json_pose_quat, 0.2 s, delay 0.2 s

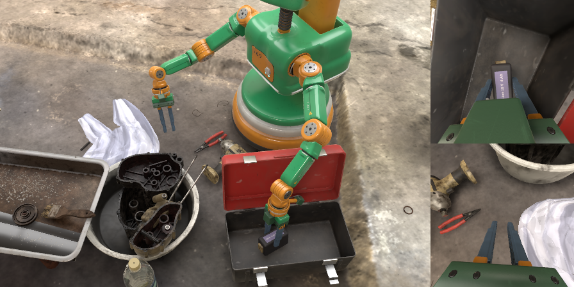R 464 -136 97, 12 49 -87, 90 -42 -11, 23. L 383 458 73, 17 16 -97, -1 -99 -16, 44. Camera 890 945 1459, -31 -53 -79, -85 52 -1
{"right": {"position": [0.464, -0.136, 0.097], "rotation": [0.183, -0.822, -0.507, -0.184], "gripper": 0.023}, "left": {"position": [0.383, 0.458, 0.073], "rotation": [0.080, -0.993, 0.010, -0.083], "gripper": 0.044}}

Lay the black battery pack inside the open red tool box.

{"right": {"position": [0.463, -0.136, 0.098], "rotation": [0.183, -0.822, -0.507, -0.185]}, "left": {"position": [0.382, 0.454, 0.062], "rotation": [0.085, -0.993, -0.003, -0.080], "gripper": 0.030}}
